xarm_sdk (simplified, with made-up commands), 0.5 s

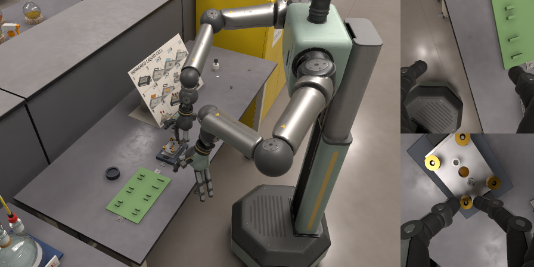R 537 75 64, 18 6 -98, 56 -83 5, 14, tips 0 -18 146, 23 91 138, 0 15 147, -23 91 138. L 478 349 127, 36 13 -92, 72 -67 18, 98, tips 0 60 146, 23 -102 129, 0 -56 147, -23 -102 129. Base. Camera 368 1210 1146, 5 -74 -67, -100 -7 0
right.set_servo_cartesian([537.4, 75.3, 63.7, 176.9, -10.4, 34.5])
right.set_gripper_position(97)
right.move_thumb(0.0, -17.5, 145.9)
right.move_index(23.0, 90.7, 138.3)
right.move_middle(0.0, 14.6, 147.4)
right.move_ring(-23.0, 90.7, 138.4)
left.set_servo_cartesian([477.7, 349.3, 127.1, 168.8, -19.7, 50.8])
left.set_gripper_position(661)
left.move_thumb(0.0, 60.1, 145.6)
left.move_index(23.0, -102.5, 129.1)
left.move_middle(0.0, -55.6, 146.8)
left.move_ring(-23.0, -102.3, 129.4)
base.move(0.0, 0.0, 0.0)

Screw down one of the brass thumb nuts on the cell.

right.set_servo_cartesian([527.4, 29.7, 108.7, 176.4, -11.6, 27.7])
right.set_gripper_position(127)
right.move_thumb(0.0, -18.8, 144.7)
right.move_index(23.0, 100.0, 131.1)
right.move_middle(0.0, 17.2, 146.4)
right.move_ring(-23.0, 100.0, 131.2)
left.set_servo_cartesian([506.0, 326.1, 120.9, 163.1, -9.6, 81.3])
left.set_gripper_position(447)
left.move_thumb(0.0, 47.6, 144.6)
left.move_index(23.0, -101.8, 129.7)
left.move_middle(0.0, -34.6, 133.1)
left.move_ring(-23.0, -102.2, 129.5)
base.move(0.0, 0.1, 0.0)
